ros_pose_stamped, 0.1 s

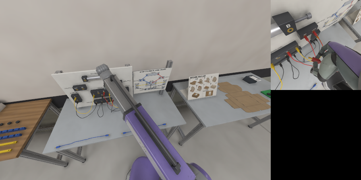R 528 534 387, -18 46 -87, 66 -60 -45, 0, tips 17 36 104, 19 58 104, 7 33 70, -8 29 64, -17 31 56. Base. Camera 36 191 920, 70 15 -70, 21 -98 0
pose: {position: {x: 0.5285, y: 0.5343, z: 0.3866}, orientation: {x: -0.895, y: -0.367, z: -0.003, w: 0.255}}
gripper: {position: 0.0000}
thumb: {thumb_x: 0.0175, thumb_y: 0.0358, thumb_z: 0.1040}
index: {index_x: 0.0189, index_y: 0.0585, index_z: 0.1045}
middle: {middle_x: 0.0066, middle_y: 0.0327, middle_z: 0.0702}
ring: {ring_x: -0.0079, ring_y: 0.0287, ring_z: 0.0637}
little: {little_x: -0.0174, little_y: 0.0306, little_z: 0.0561}
base: {forward: 0.0000, left: 0.0000, turn_left: 0.000}

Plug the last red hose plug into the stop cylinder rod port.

pose: {position: {x: 0.5479, y: 0.5493, z: 0.3990}, orientation: {x: -0.920, y: -0.287, z: -0.027, w: 0.267}}
gripper: {position: 0.0002}
thumb: {thumb_x: 0.0182, thumb_y: 0.0452, thumb_z: 0.0981}
index: {index_x: 0.0214, index_y: 0.0463, index_z: 0.0971}
middle: {middle_x: 0.0066, middle_y: 0.0323, middle_z: 0.0705}
ring: {ring_x: -0.0086, ring_y: 0.0291, ring_z: 0.0628}
little: {little_x: -0.0168, little_y: 0.0306, little_z: 0.0565}
